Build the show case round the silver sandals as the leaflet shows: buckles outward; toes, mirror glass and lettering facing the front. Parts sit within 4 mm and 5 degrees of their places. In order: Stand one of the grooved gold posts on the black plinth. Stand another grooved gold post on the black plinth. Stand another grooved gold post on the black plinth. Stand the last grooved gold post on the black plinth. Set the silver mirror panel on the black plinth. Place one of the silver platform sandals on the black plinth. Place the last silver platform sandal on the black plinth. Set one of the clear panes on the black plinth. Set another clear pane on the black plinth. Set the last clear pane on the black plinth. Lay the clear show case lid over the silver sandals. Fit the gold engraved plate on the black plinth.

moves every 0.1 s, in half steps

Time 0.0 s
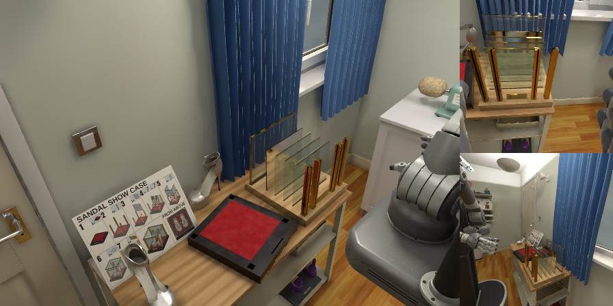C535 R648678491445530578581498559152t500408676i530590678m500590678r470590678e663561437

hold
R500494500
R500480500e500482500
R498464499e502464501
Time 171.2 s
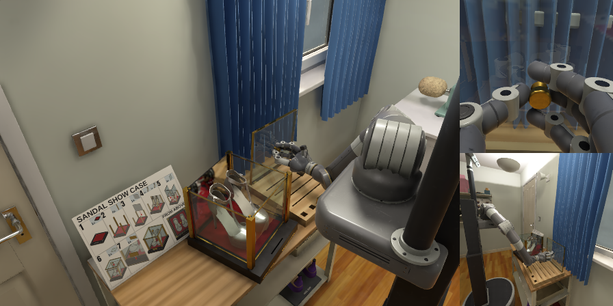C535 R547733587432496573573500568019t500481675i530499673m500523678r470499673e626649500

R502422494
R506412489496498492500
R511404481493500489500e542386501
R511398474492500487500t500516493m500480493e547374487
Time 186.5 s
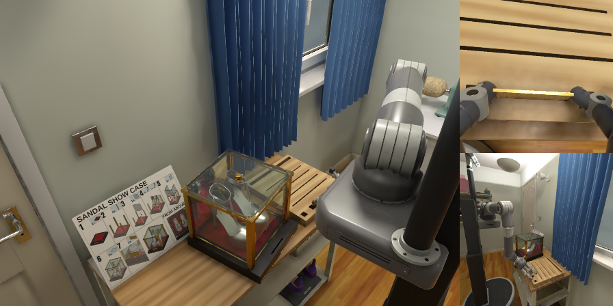C535 R593761539458573554573491568085t500442676i530608670m500550678r470602674e631613504

R500478500i500495503r500496502
R501464496
R507456486i500498501r500498500
R514454473500498500500i500498501r500498501
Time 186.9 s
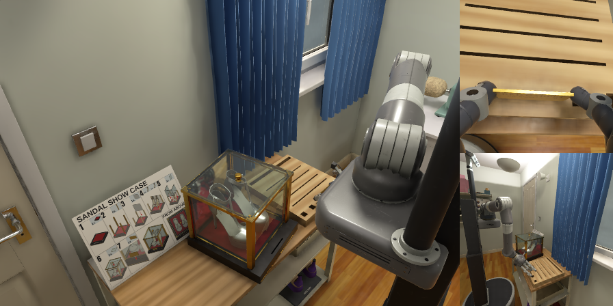C535 R594754538458573554573491568085t500442676i530603673m500550678r470598675e632606503

R525460449500494500500r500497501e519464483
R529472427500494500500e526474482
R522486410499494502500e535494479
R512498402499492502500i500498501r500499500e535512481
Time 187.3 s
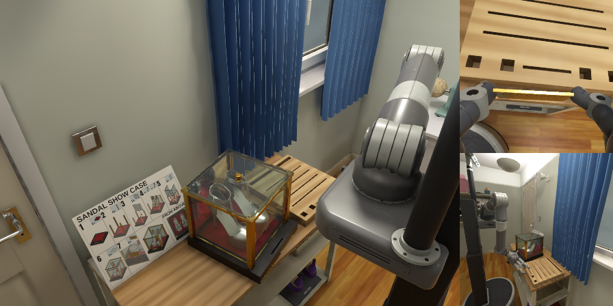C535 R600748520456573552570491571085t500442676i530602674m500550678r470595676e637600499

R498508399502492501500e531528486
R488516400500494500500
R475522404499494502500
R463526408499494502500
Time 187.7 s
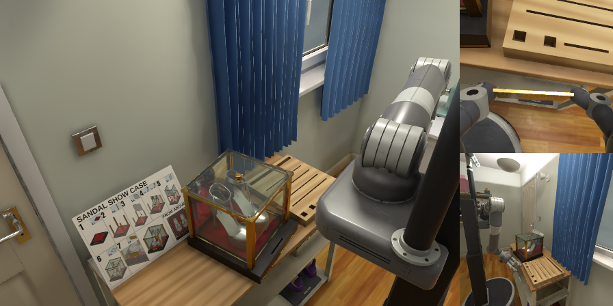C535 R596752498453572550566491574085t500442676i530600674m500550678r470594676e644608496

R456526411500494500500
R446526414500494500500e505570498
R437524422497496501500e496574499
R430522430497496501500e493576495
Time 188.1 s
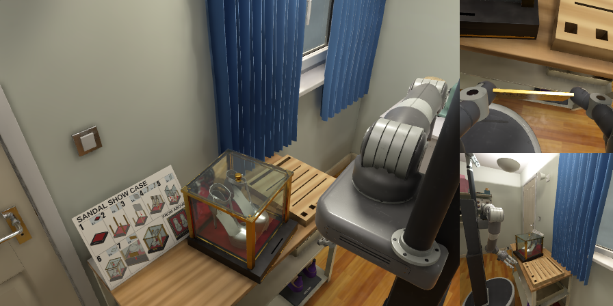C535 R583758480451573548563491577085t500442676i530600674m500550678r470594676e646624495

R420514439500494500500e489572496
R412508449500494500500e478568501
R406500461498496499500e470558506
R403490473498496499500e467546509
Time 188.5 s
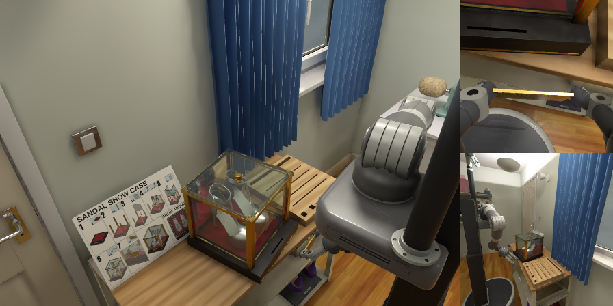C535 R563759469450573547560491579085t500442676i530600674m500550678r470594676e642640495

R404480489500496500500e462536512
R406474502500496500500
R414478509499496502500
R428486516
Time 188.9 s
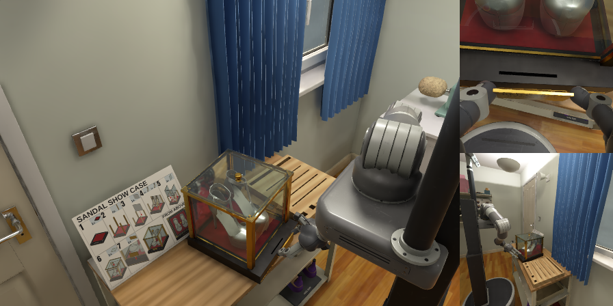C535 R543754470448573545558491581085t500442676i530600674m500550678r470594676e633646498

R448500519
R463510519500498500500
R481512512
R492506505
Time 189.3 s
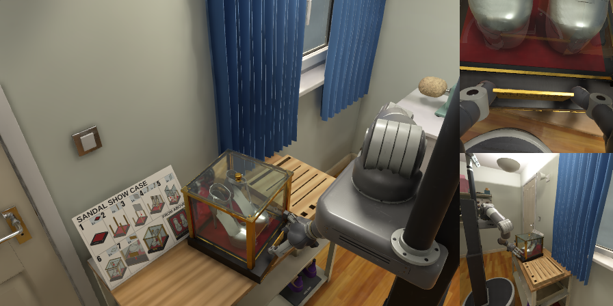C535 R536756473448573545558491581085t500442676i530600674m500550678r470594676e627648500

R497502503
R500500500
hold
hold
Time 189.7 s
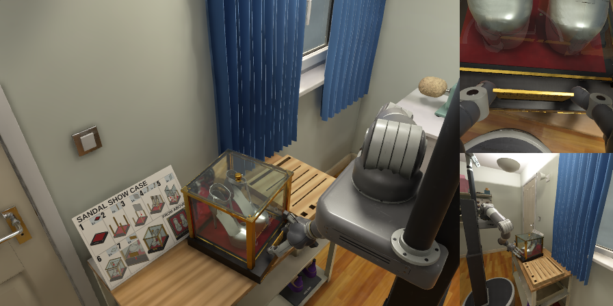C535 R536756474448573545558491581085t500442676i530600674m500550678r470594676e627648500

R502500501
R501504503
R503508503
R502508501
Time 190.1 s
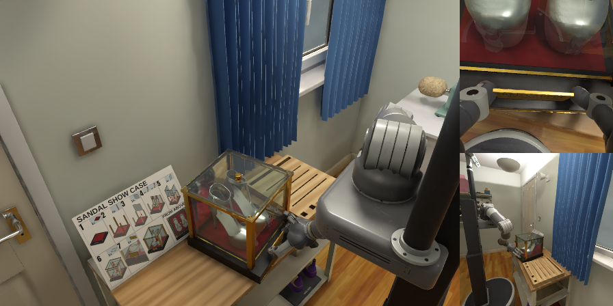C535 R536758474448573545558491581085t500442676i530600674m500550678r470594676e627648500

R502506501
R500504500
R500502500
hold
hold
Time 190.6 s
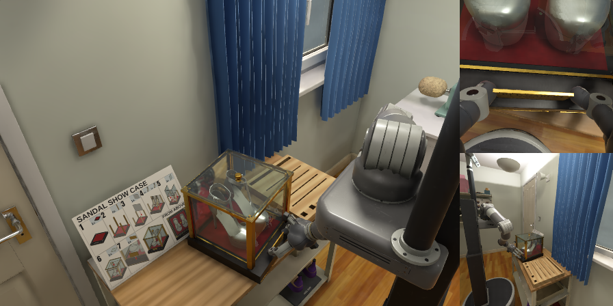C535 R536759474448573545558491581085t500442676i530600674m500550678r470594676e627649500

R500500500
R500502500
R500506500
R500508500
R500506500
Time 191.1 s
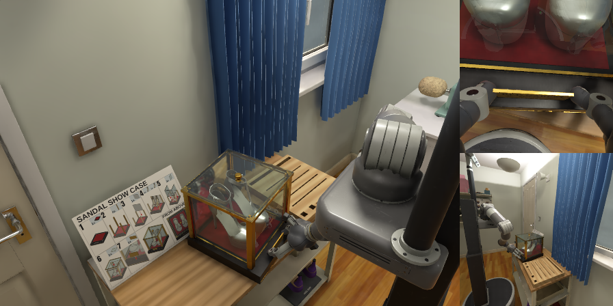C535 R536760474448573545558491581085t500442676i530600674m500550678r470594676e627650500

R500504500
hold
hold
hold
Rt500506500m500492499
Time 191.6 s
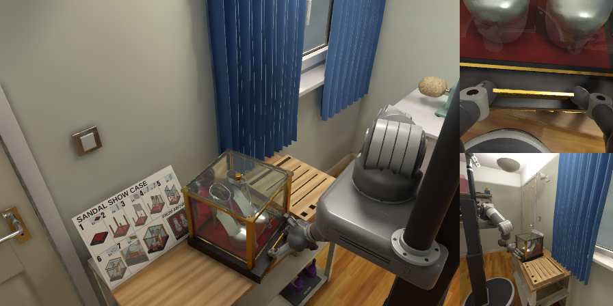C535 R536761474448573545558491581085t500442676i530600674m500550678r470594676e627650500

Rt500501500m500499500
Rt500498500m500501500
Rt500497500m500502500
Rt500497500m500503500
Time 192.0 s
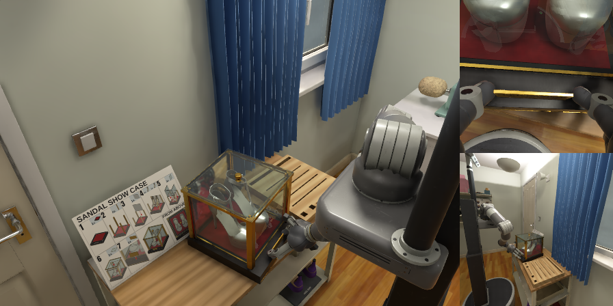C535 R536760474448573545558491581090t500440676i530600674m500553678r470594676e627650500

Rt500492500i500507496m500511500r500509496
Ri500514491m500510500r500519490
Rt500495500i500518487m500507500r500520489
Rm500502500r500516489
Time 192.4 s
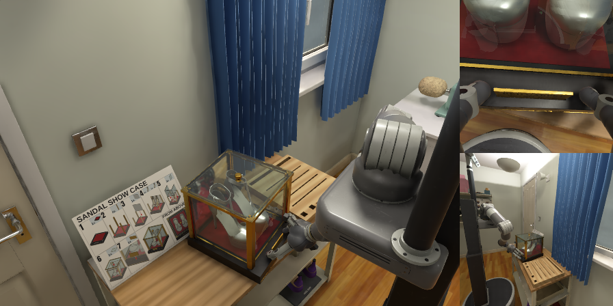C535 R536760474448573545558492581105t500434676i530615665m500562678r470614666e627650500

Ri500511491r500511491
Rt500499499r500505496
Rt500499499i500505496r500510491
R500498500t500501500r500509492
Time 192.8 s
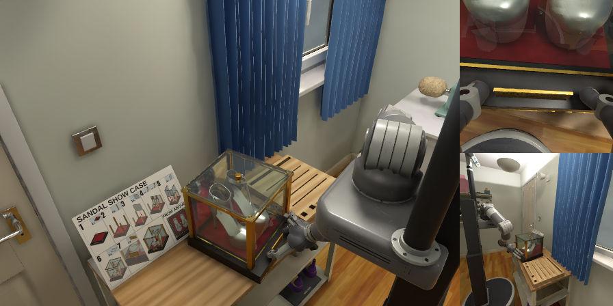C535 R536760474448573545558491581107t500432675i530624658m500562678r470621661e627650500

R503496499t500503500r500505496
R508490495r500504496
R516480487r500502498
R525468479501500503500
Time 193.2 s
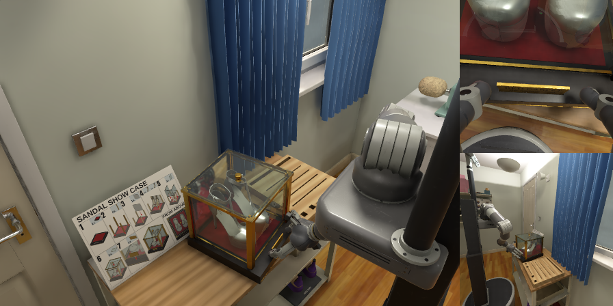C535 R539757472448573545558491581104t500435676i530624657m500562678r470624657e628649499

R536456472504500506500
R543450471509500510500
R547448470510500514500
R539456474510500514500e539488480
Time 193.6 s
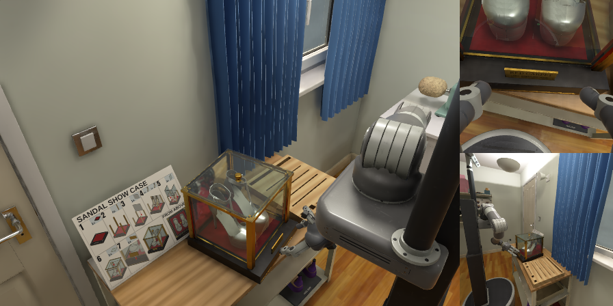C535 R548746466442566549558491581104t500435675i530624657m500562678r470625657e639644495

R525474484507500509500
R512488491502500505500
hold
hold
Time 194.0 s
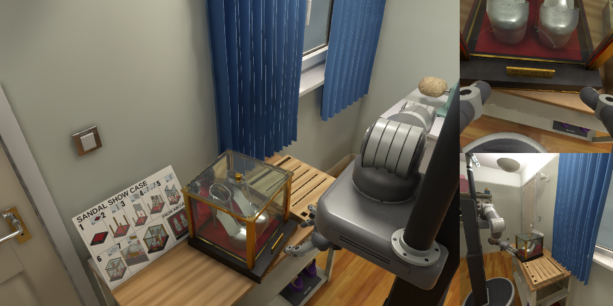C535 R550743464440563550559492581104t500435675i530624657m500562678r470625657e642643493

R500500500
hold
hold
hold
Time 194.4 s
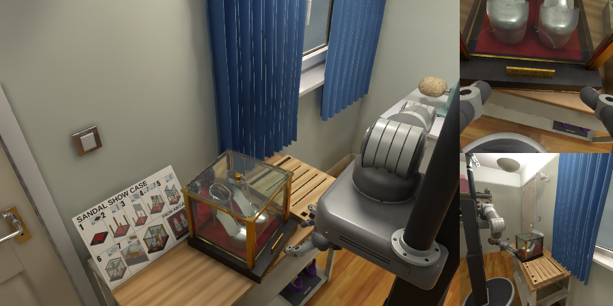C535 R550743464440563550559492581104t500435675i530624657m500562678r470625657e642643494

hold
hold
hold
hold
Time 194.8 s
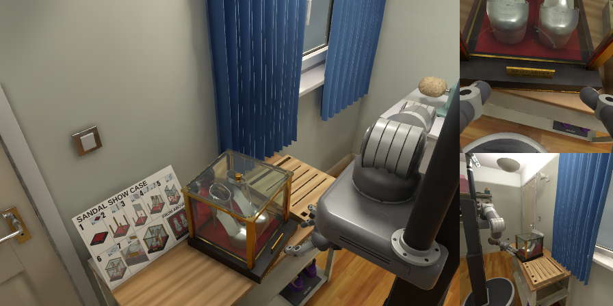C535 R550743464440563550559492581104t500435675i530624657m500562678r470625657e642643494

done
